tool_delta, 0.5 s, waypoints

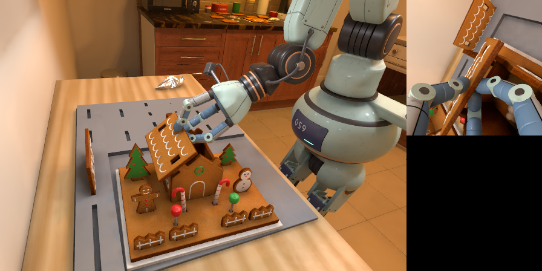R -13 285 445, -79 59 -19, 56 81 20, 6, tips 0 -15 146, 9 4 144, -7 5 144. Base. Camera 447, 5 55 83, 100 -10 0

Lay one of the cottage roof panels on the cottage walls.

R500508499500500500494t500512494i501495499m500494498 B500500500
